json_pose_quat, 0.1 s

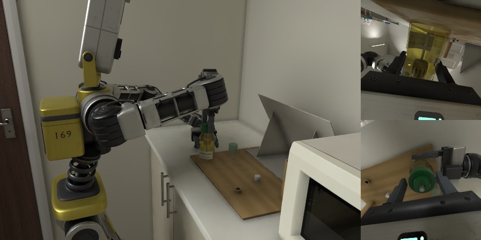R 477 9 1065, 0 0 -100, 21 98 0, 70. L 476 1 990, -31 -94 -14, 95 -31 0, 68. Base. Camera -68 -926 1428, 39 87 -30, 91 -41 1
{"right": {"position": [0.477, 0.009, 1.065], "rotation": [0.000, 0.103, 0.995, 0.002], "gripper": 0.070}, "left": {"position": [0.476, 0.001, 0.990], "rotation": [0.386, 0.611, 0.444, -0.531], "gripper": 0.068}, "base": [0.000, 0.000, 0.000]}

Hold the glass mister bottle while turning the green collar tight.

{"right": {"position": [0.477, 0.010, 1.065], "rotation": [0.003, -0.023, 1.000, -0.001]}, "left": {"rotation": [0.385, 0.611, 0.444, -0.531], "gripper": 0.058}}
